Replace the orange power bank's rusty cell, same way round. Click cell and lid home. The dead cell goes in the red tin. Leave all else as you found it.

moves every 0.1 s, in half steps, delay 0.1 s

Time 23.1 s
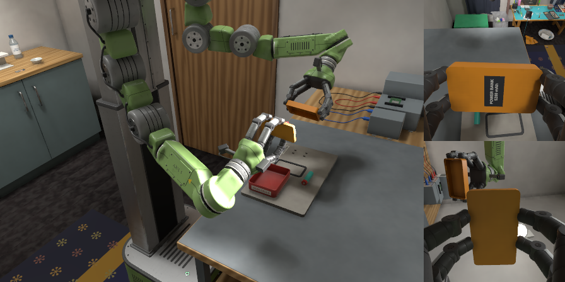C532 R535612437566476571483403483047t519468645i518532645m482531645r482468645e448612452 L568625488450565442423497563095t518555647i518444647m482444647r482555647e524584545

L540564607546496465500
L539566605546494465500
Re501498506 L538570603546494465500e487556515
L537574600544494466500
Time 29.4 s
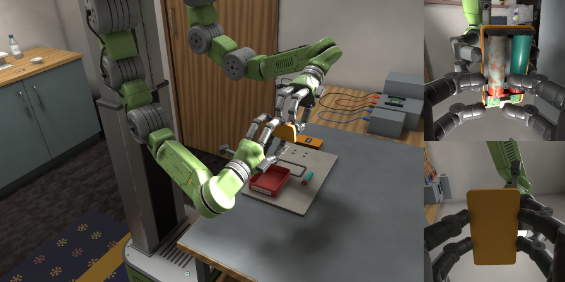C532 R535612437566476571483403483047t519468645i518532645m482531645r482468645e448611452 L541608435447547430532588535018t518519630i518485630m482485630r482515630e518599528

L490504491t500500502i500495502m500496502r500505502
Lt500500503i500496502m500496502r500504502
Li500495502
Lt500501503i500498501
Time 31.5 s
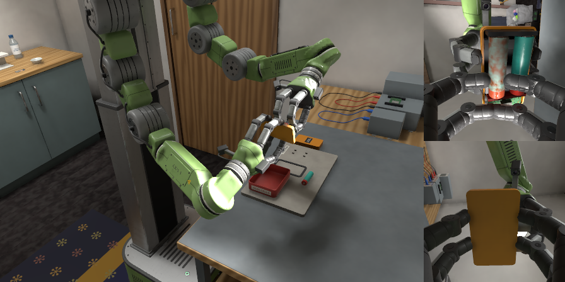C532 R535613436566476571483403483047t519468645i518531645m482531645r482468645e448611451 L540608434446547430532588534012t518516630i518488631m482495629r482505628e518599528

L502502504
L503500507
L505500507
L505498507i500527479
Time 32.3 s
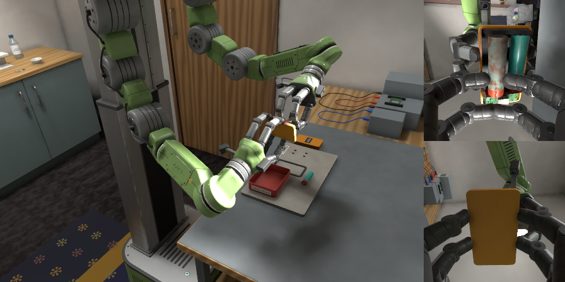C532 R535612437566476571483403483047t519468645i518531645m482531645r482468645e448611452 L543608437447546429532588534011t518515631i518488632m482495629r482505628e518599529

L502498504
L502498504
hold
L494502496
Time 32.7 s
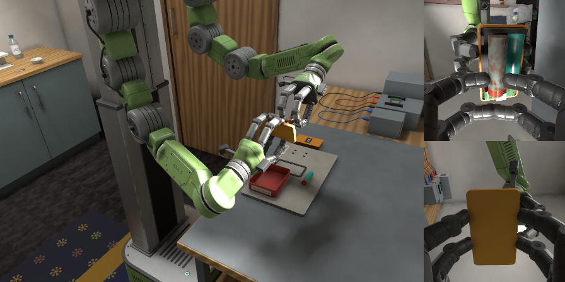C532 R535612437566476571483403483047t519468645i518531645m482531645r482468645e448611452 L544607438447546429531588534011t518515631i518488632m482495629r482505628e519598529

L486506489
L485506485
L485504487
hold
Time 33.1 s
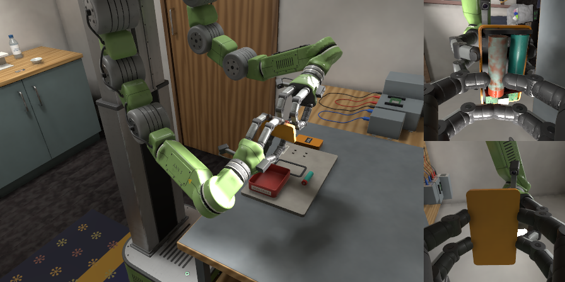C532 R535612437566476571483403483047t519468645i518531645m482531645r482468645e448611452 L541608436447546429532588534011t518515631i518488632m482495629r482505628e518599528

L494502496
hold
L497502499
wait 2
Lt500485489i500524482m500519487r500482487
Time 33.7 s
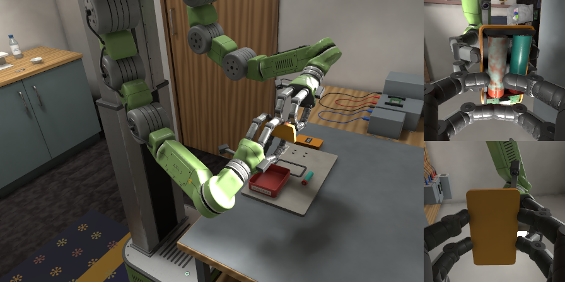C532 R535612437566476571483403483047t519468645i518531645m482531645r482468645e448611452 L541608436447546429531588534011t518515631i518488632m482495629r482505628e518599528

Lt500487491i500522485m500516490r500484490
Lt500488491i500520486m500515490r500486491
L500500504t500489493i500518488m500513492r500487492
L517498523t500490493m500512492r500488492
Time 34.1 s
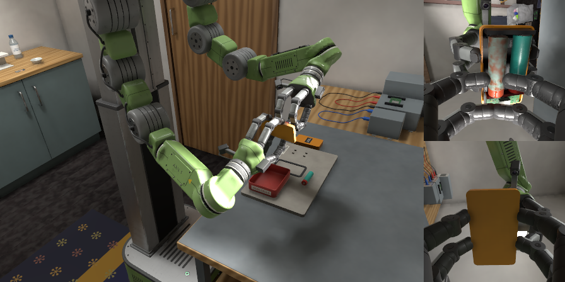C532 R535612437566476571483403483047t519468645i518531645m482531645r482468645e448611452 L541608436447546429531588534011t518515631i518488632m482495629r482505629e518599528

L531502546503500497500i500517489m500512493r500489493
L528534564516498487500i500516489m500511493
L511572571529496476500t500491494i500516490r500489494
L496592567541494469500r500490494
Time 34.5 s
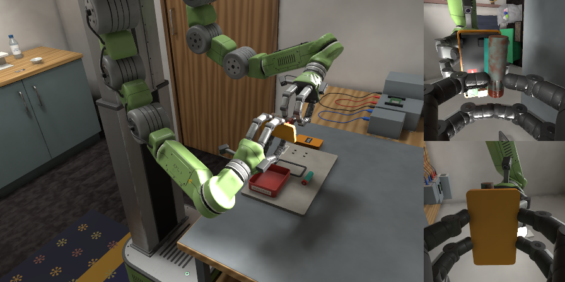C532 R536612437566476571483403483047t519468645i518531645m482531645r482468645e448611452 L547616449453558434538581544011t518515631i518488632m482495629r482505629e517600534

L487594556549492463500m500510494
L482594549552492460500
L481598546552492460500i500515490
Re501498506 L482600543552492460500e459532511
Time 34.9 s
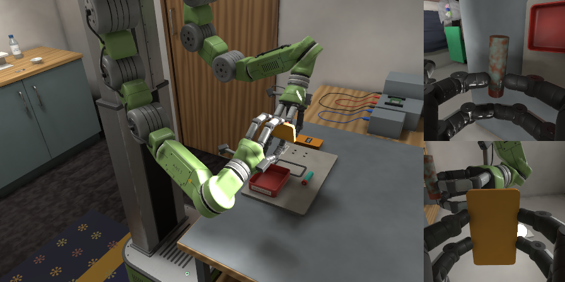C532 R535612437566476571483403483047t519468645i518531645m482531645r482468645e449611452 L545637461477588459553547571011t518516631i518488632m482495629r482505629e507605537

L483600540550492461500
L485606535546492465500
L487610530539492470500
L490596517524496481500
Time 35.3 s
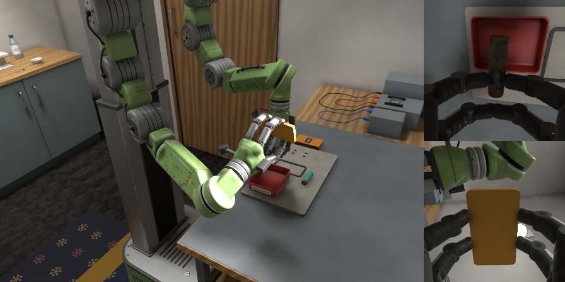C532 R535612437566476571483403483047t519468645i518531645m482531645r482468645e449611452 L543657469500599488556510582011t518516631i518488632m482495629r482505629e501610537

L493572505509498492500
L497540499503500497500
hold
L497500499
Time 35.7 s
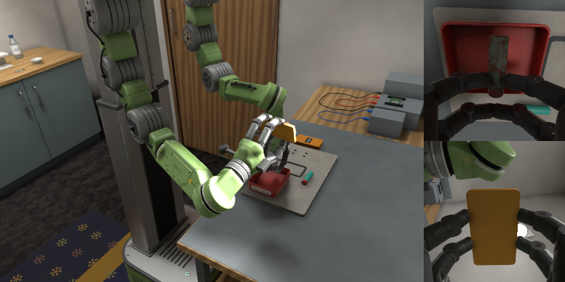C532 R536612437566476571483403483047t519468645i518531645m482531645r482468645e449611452 L543670471507600496555500583011t518516631i518488632m482495629r482505629e498613538

hold
hold
hold
L499500498
hold
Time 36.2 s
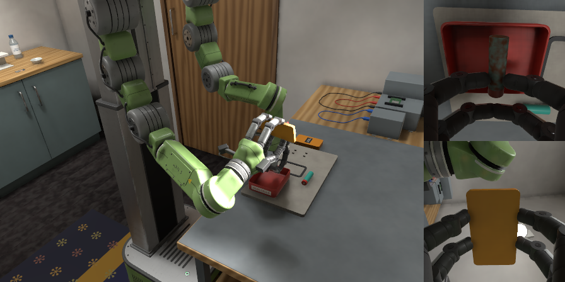C532 R535612437566476571483403483047t519468645i518531645m482531645r482468645e449611452 L543669471507600496555500583011t518516631i518488632m482495629r482505629e498613538

hold
hold
L497522499
L497544499
L497556499
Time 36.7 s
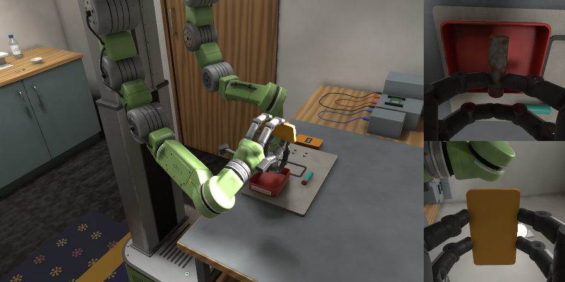C532 R535612437566476571483403483047t519468645i518531645m482531645r482468645e449611452 L543671471507600496555500583011t518516631i518488632m482495629r482505629e498614538

L497556499
L497546499
L496530500
L496516500
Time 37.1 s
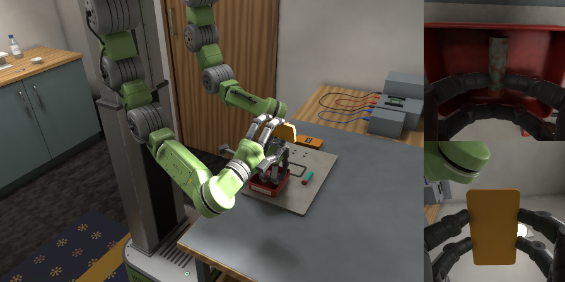C532 R536612437566476571483403483047t519468645i518531645m482531645r482468645e449611452 L543683471507600496555500583011t518516631i518488632m482495629r482505629e498616538

hold
Li499514492
L498506501
Lt500493496i499511494m500508496r500493496
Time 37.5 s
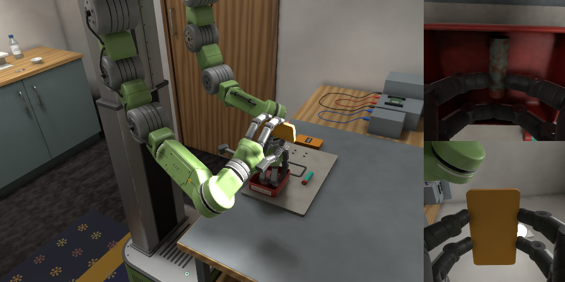C532 R535612437566476571483403483047t519468645i518531645m482531645r482468645e449611452 L543683471507600495555500583012t518516631i518489631m482495629r482505629e498616538

L498506501499500498500t500498499i500504498m500503499r500497499
Lt500501500i500499500m500499500r500501500
L496504502t500501500
L498502501t500502500i500498500m500498499r500501499
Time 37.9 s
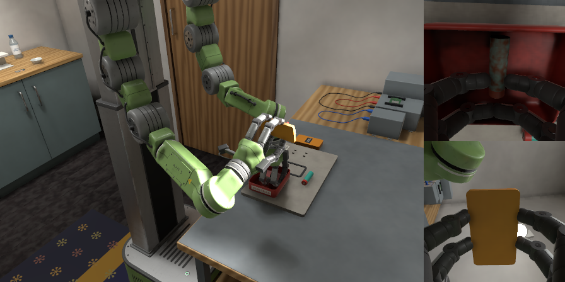C532 R535612437566476571483403483047t519468645i518531645m482531645r482468645e449611452 L543684471507600495555500583012t518517630i518488630m482493630r482507630e498616538

L497498499t500503500i500497500m500498499r500502499
L497492499t500506500i500494500m500493500r500507500
L496470500t500503500m500490501r500510501
L500444500500502500500t500499500i500496500r500509501
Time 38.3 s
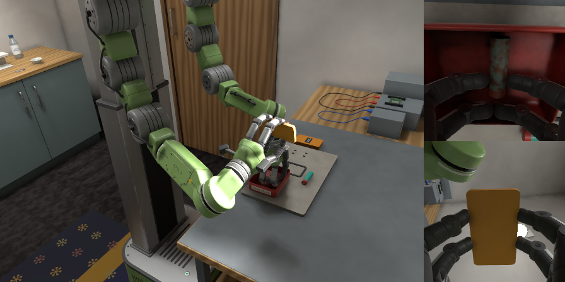C532 R536612437566476571483403483047t519468645i518531645m482531645r482468645e449611452 L543682471507600495555500583021t518522630i518484631m482489629r482511629e498616538

L513430501503518503500r500506501
L529432502507536506500t500497500
L536454502509552507500m500499500
L534476503510558509500
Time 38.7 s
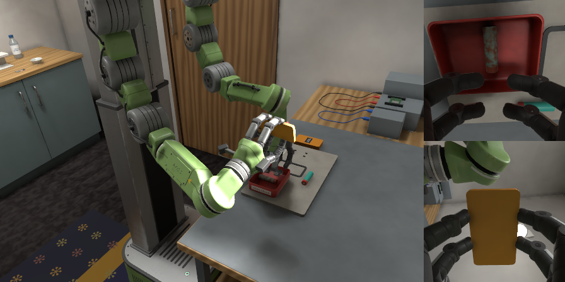C532 R535612437566476571483403483047t519468645i518531645m482531645r482468645e449611452 L547668471504600496570500572021t518519630i518481631m482482630r482518630e502612535

L532488504508560509500
L532494504507562510500
L533498505507562510500
L534498503505560511500
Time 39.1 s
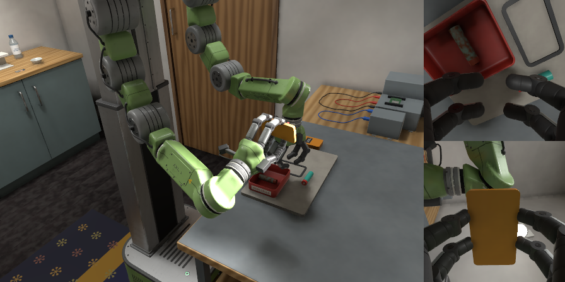C532 R535612437566476571483403483047t519468645i518531645m482531645r482468645e449611452 L555666472496600502594503533021t518519630i518481631m482482630r482518630e509609529

L534500503504560514500
L535502505502562514500
L532504504499560513500
L532504504499560513500
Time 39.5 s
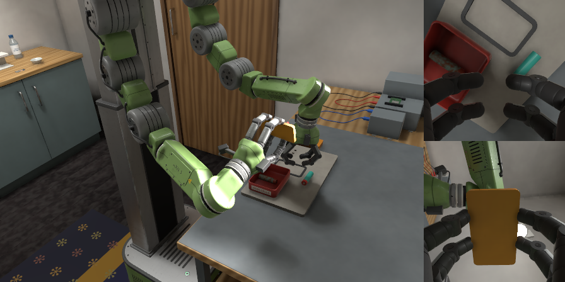C532 R535612437566476571483403483047t519468645i518531645m482531645r482468645e449611452 L563666474488599508598513488021t518519630i518481631m482482630r482518630e518605523

L535508505499560513500
L535516505497556514500
L526530504498540512500
L516538502499524507500
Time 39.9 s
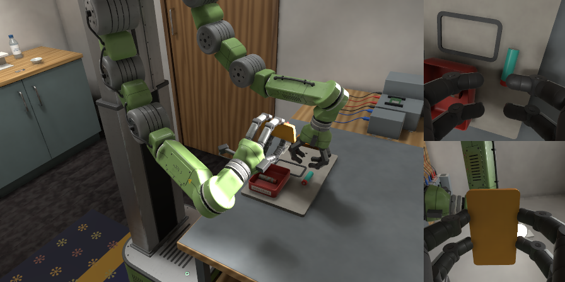C532 R535612437566476571483403483047t519468645i518531645m482531645r482468645e448611452 L570668475481597513583523449021t518519630i518481631m482482630r482518630e526601518

L504528500498512501500
Ri501439456m501439456r501562457
hold
L496500500500500500500
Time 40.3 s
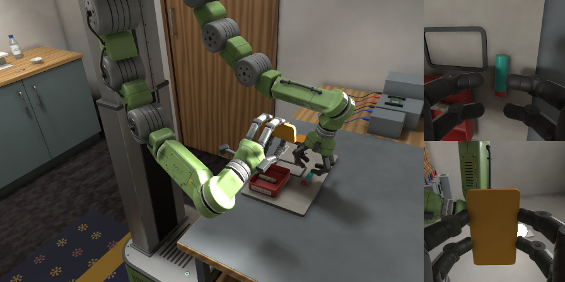C532 R535612437566476571483403483047t519468645i518531645m482531645r482468645e448611452 L572673475481597514579524443021t518519630i518481631m482482630r482518630e527601518

hold
hold
L497518497t500502500i500498500m500498500r500502500
L497538497
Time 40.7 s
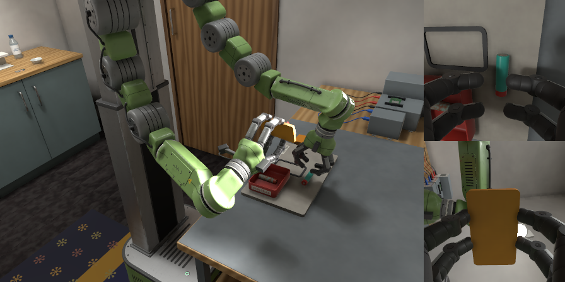C532 R535612437566476571483403483047t519468645i518531645m482531645r482468645e448611452 L572674475480597514578524443021t518519630i518481631m482482630r482518630e528601517

L495546498
L497544499
L497534499
L497520499
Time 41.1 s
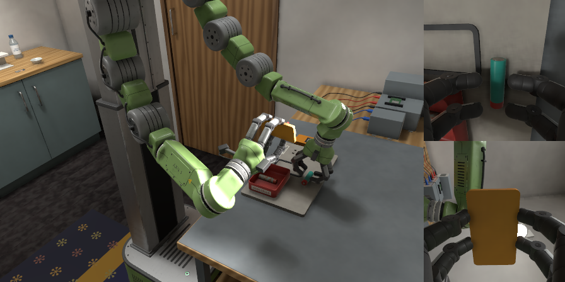C532 R535612437566476571483403483047t519468645i518531645m482531645r482468645e448611452 L571683475480597515578525443025t518520630i518480631m482480630r482520630e529600515

L497510499497500499500
hold
hold
hold
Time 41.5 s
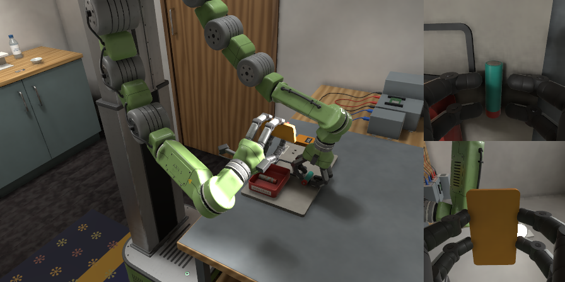C532 R535612437566476571483403483047t519468645i518531645m482531645r482468645e448611452 L571685475480597514578524443025t518520630i518479631m482480630r482520630e529600515

hold
Lt500496500i500503500m500503500r500498500
Lt500494500i500505500m500505500r500495500
Li500505500
Lt500497500i500505500m500505500r500495500
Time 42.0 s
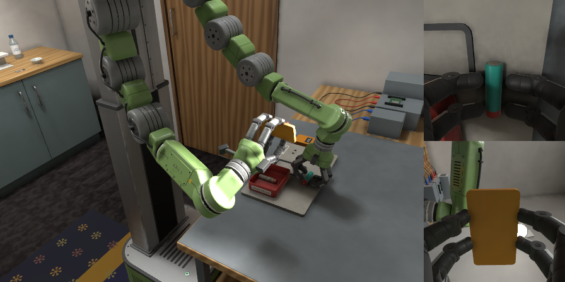C532 R535612437566476571483403483047t519468645i518531645m482531645r482468645e448611452 L571685475480597514578524443019t518517631i518482631m482482630r482518630e529600515

Lt500498500i500505500m500505500r500495500
Lt500498500i500505500m500505500r500495500
Lt500502500i500501500m500501500r500499500
Lt501499498i500505497m500505497r500495497
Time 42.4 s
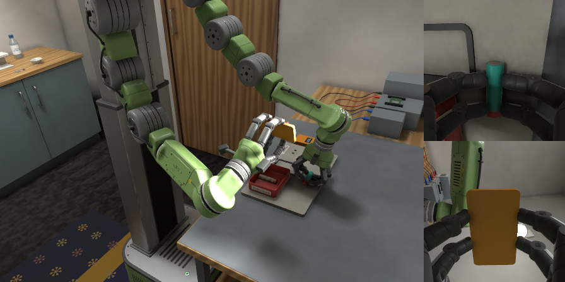C532 R535612437566476571483403483047t519468645i518531645m482531645r482468645e448611452 L571685475480597514578524443012t518514631i518486631m482486631r482514631e529600516

Lt501496497i500510494m500510494r500491495
Lt500493495i500513492m500513492r500487492
Lt500493496
Rt499547476i501439456m501439456r501562457
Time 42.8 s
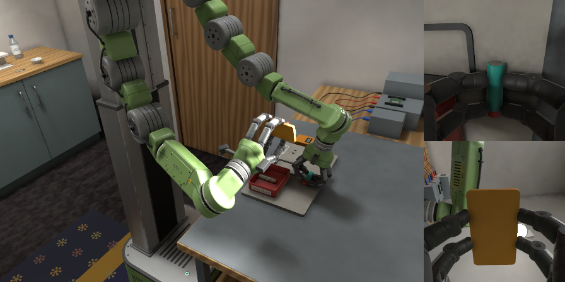C532 R535612437566476571483403483047t519468645i518531645m482531645r482468645e448611452 L571685475480597514578524443012t518514630i518486631m482486631r482514631e529600515

Ri501439456m501439456r501562457
Ri501439456m501439456r501562457
hold
L496496500
L496470500
